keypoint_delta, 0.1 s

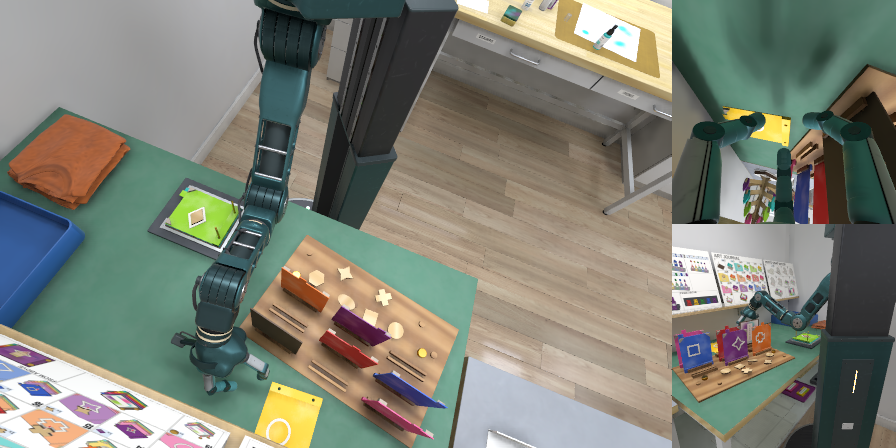R -67 787 35, 35 89 -29, 68 -2 73, 51, tips 0 -34 153, 29 17 153, -29 17 153. Base. Camera 863, 14 89 44, 99 -15 0

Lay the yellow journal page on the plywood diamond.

R536494475495509514482511526t500500500i501501500m500500500 B500500500
